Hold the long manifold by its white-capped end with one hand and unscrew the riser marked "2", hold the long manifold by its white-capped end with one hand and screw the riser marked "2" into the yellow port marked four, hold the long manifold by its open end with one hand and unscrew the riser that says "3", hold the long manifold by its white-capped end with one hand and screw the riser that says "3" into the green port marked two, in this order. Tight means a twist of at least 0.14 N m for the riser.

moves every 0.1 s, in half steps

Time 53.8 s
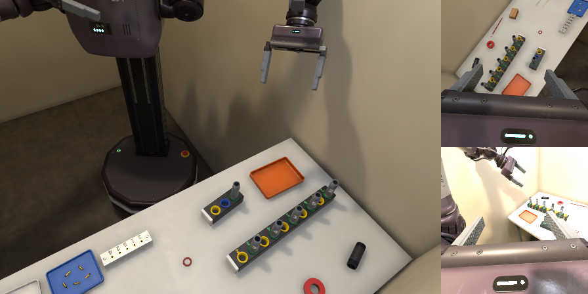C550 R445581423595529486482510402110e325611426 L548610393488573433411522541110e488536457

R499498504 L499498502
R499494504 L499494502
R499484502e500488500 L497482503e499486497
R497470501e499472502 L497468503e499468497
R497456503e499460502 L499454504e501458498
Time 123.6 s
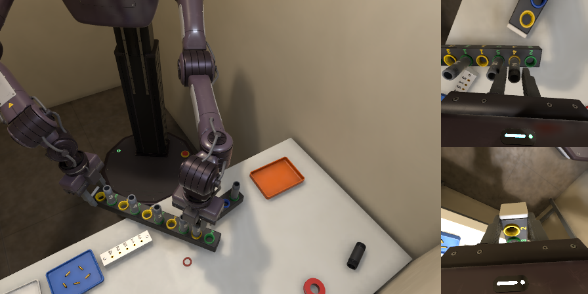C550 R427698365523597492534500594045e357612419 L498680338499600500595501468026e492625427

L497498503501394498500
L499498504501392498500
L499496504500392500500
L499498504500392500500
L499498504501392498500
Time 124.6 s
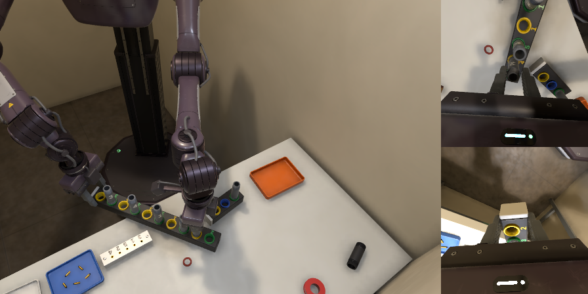C550 R427698365523597492534500594045e357612419 L498680338500600500517500599026e488627428

hold
hold
L499498504500510500500
L499498504500550500500
L499498504500594500500
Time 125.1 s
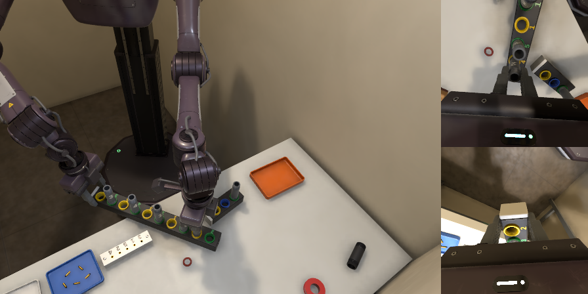C550 R427698365523597492534500594045e357612419 L498680338500600500532501595020e488628429

L499498504500614500500
L499498504500618500500
L499498504500616500500
L499498504500616500500
L499498504498616499500
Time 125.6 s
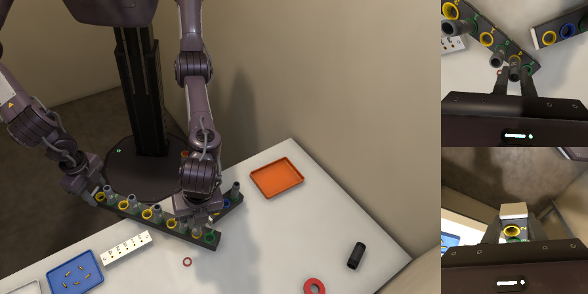C550 R427698365523597492534500594045e357612419 L498680338499600500599501514020e490627428

L499498504498616499500
L499498504500618500500
L499498504500618500500e524460474
L499498504498616499500
L499498504498616499500
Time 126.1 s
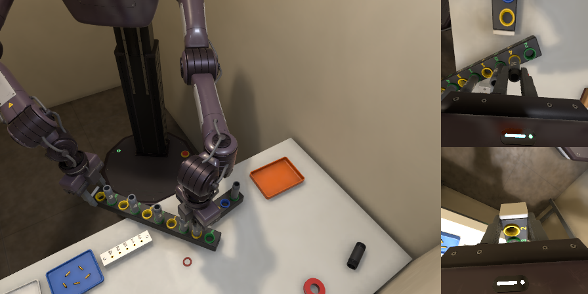C550 R427698365523597492534500594045e357612419 L498680338500600500555500417020e495620424

L499498504498618499500
L499498504498618499500
L499498504498616499500
L499498504498616499500
L499498504498616499500
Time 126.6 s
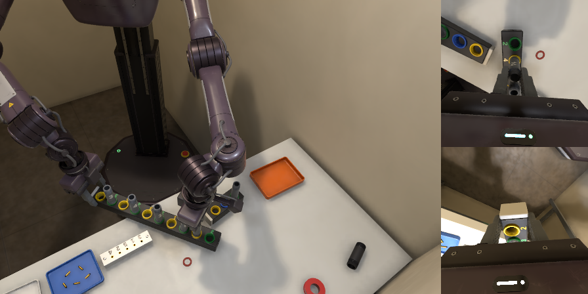C550 R427698365523597492534500594045e357612419 L498680338499600500449500414020e500609419

L499498504498618499500
L499498504498618499500
L499498504498618499500
L499498504498618499500
L499498504498608499510
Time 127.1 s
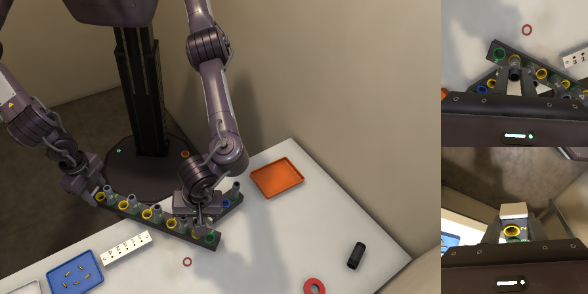C550 R427698365523597492534500594045e357612419 L498680338500600500400500508020e500603416

L499498504500568500506
L498498506500524500500
hold
L498496506
hold
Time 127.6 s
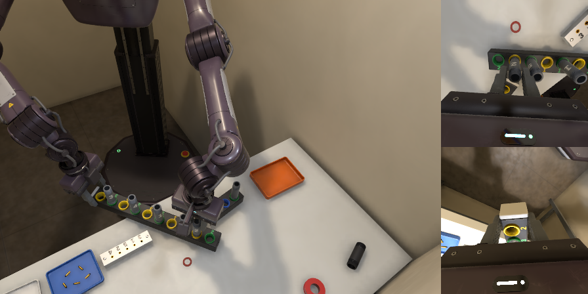C550 R427698365523597492534500594045e357612419 L499680338500600500407500537026e500601416

hold
hold
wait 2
L497498508498450499500e499512504
L497498508500402500500e500518506
L497498508500384500500
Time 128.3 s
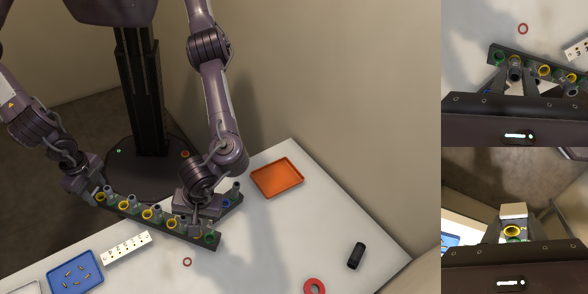C550 R427698365523597492534500594045e357612419 L498680338500600500400500502026e500604417

L496496507500382500500
L497496508500382500500
L498496506500382500500
L498498506500384500500
L498498506500384500500
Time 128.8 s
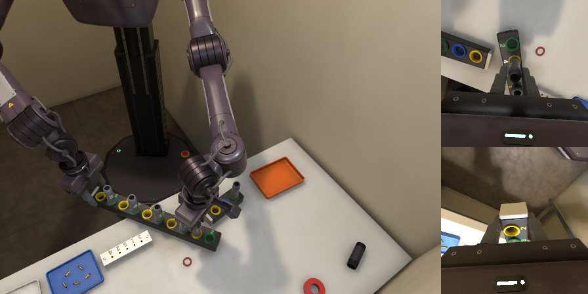C550 R427698365523597492534500594045e357612419 L498680338500600500455500411026e500609419

L497498508500382500500e487534513
L496496507500382500500e482536515
L496496507500384500500e480532514
L498496506501384498500e480528514
L496498505500384500500
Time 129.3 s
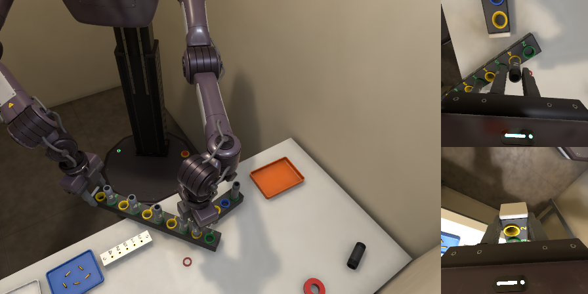C550 R427698365523597492534500594045e357612419 L498680338500600500560500420026e495620424

L497498503500384500500
L499498504500384500500
L499498504501384498500
L497498503501382498500
L499498504500384500500
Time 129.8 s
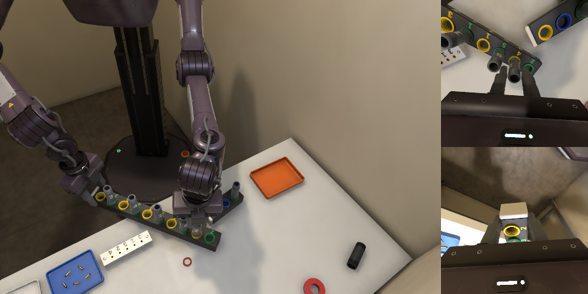C550 R427698365523597492534500594045e357612419 L498680338500600500598500520026e491626428

L499496504498384499500
L499498504501384498500
L499498504500384500500
L499496502500392500474
L499498504500432500500
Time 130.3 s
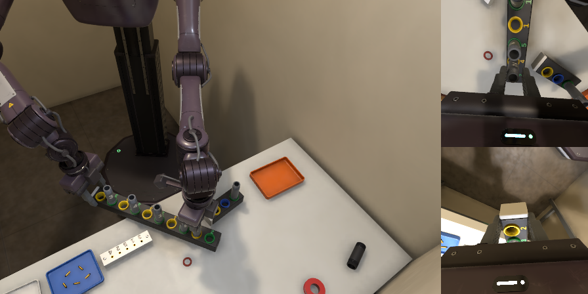C550 R427698365523597492534500594045e357612419 L498680338499600500528500596026e488628429

hold
L499498504
L499498504501500498500
hold
L499498504500510500500
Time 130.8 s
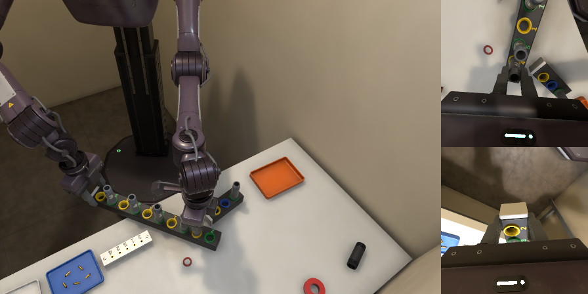C550 R427698365523597492533500594045e357612419 L498680338500600500518500598020e488627429

L499498504500550500500
L499498504500594500500
L499498504500614500500
L499498504500618500500
L499498504500618500500
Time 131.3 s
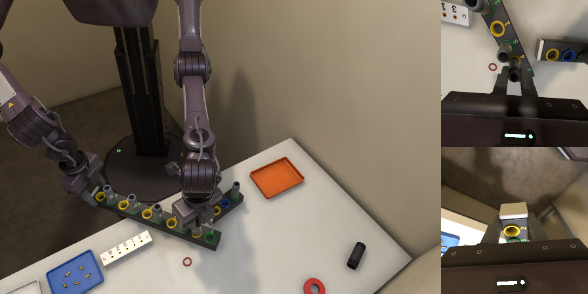C550 R427698365523597492534500594045e357612419 L498680338500600500584500554020e489628429

L499498504500616500500
L499498504500616500500
L497498503498618499500
L497498503498618499500e523464476
L499498504500618500500
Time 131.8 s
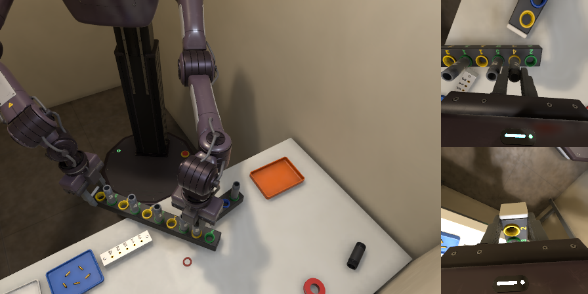C550 R427698365523597492534500594045e357612419 L498680338500600500585500448020e493623426

L499498504500616500500
L499498504500616500500
L497498503500618500500
L498498506500618500500
L498498506500616500500
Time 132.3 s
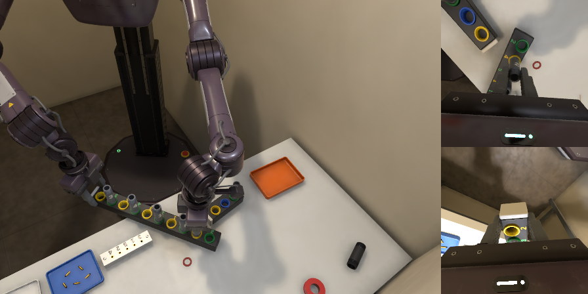C550 R427698365523597492534500594045e357612419 L498680338499600500490500401020e499612420

L498498506500616500500
L498498506498618499500
L498498506498618499500e499478489
L498498506500616500500
L498498506500616500500
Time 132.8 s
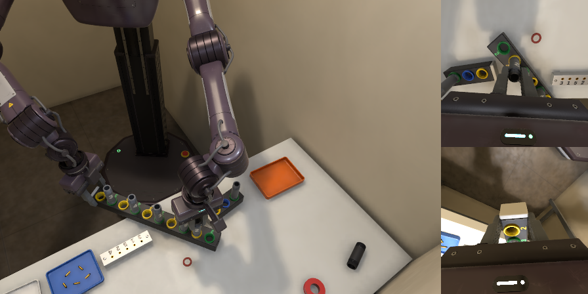C550 R427698365523597492534500594045e357612419 L498680338500600500406500465020e500605417

L498498506500618500500
L498498506500610500510e495490496
L498498506500568500506
L498498506500524500500
hold
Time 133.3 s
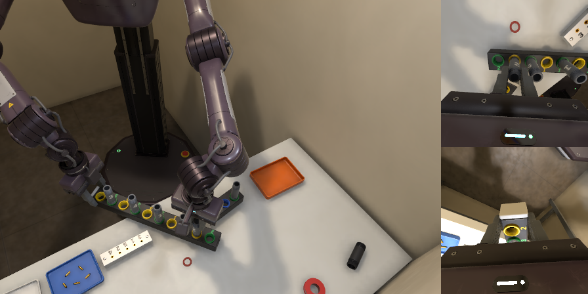C550 R427698365523597492534500594045e358612419 L498680338500600500408500539020e500603416

hold
hold
hold
hold
hold
hold
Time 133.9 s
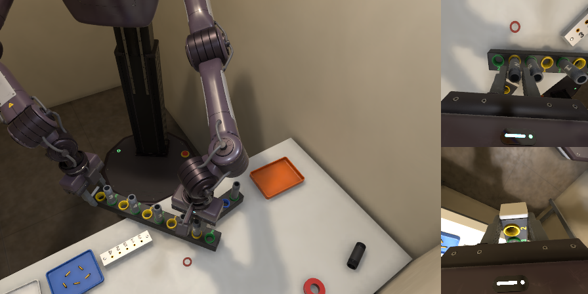C550 R427698365523597492534500594045e357612419 L498681338500600501408500538026e500603416

L497496508498450499500
L497496508498400499500
L500496506500384500500
L498496506500382500500
L496496507500382500500e496522507
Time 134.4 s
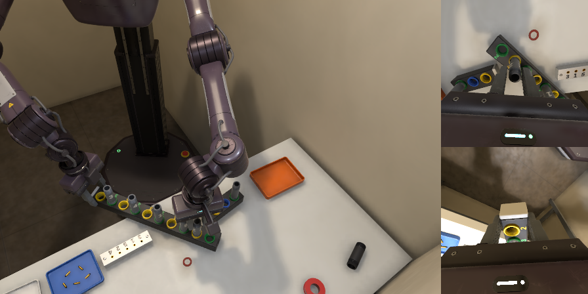C550 R427698365523597492534500594045e357612419 L498680338500600500409500459026e500606418

L496496507500382500500e492528510
L498498506500382500500
L498498506500382500500
L497498508500384500500
L498496506500384500500
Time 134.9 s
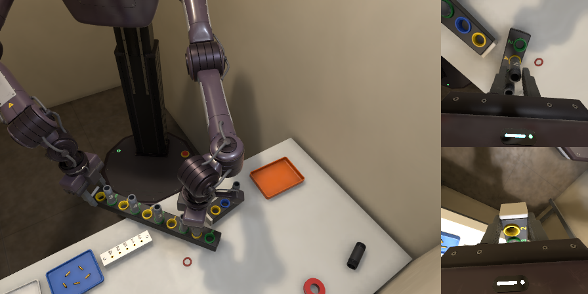C550 R427698365523597492534500594045e357612419 L498681338500600500497500400026e498615421

L498496506500382500500
L496496505501382498500
L496498505501384498500
L497498503500384500500
L499498504500384500500
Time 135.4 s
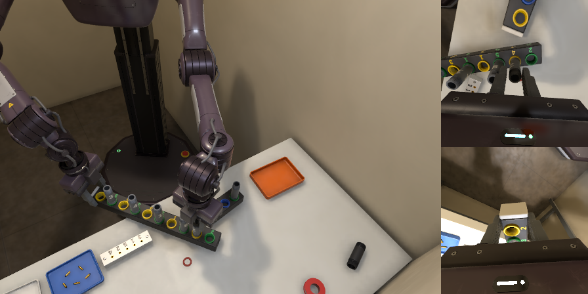C550 R427698365523597492534500594045e357612419 L498681338499600500589501454026e493624426

L499496504501384498500
L499496504501384498500
L497498503498384499500
L499498504498382499500
L499498504501382498500
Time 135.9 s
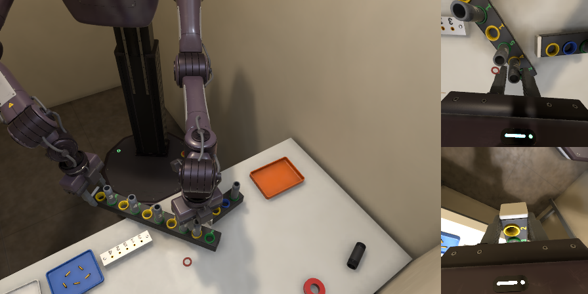C550 R427698365523597492534500594045e357612419 L498680338499600500580501560026e489628429

L499496502501384498500
L499498502500392500474
L499498504500432500500
hold
hold
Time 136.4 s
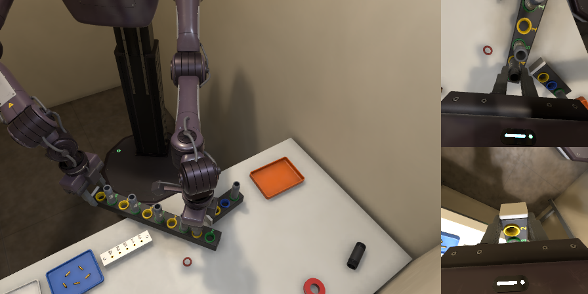C550 R427698365523597492533500594045e357612419 L498680338500600500518500598021e488627428

L499498504500510500500
L499498504500550500500
L499498504498594499500
L499498504498614499500
L499498504500618500500
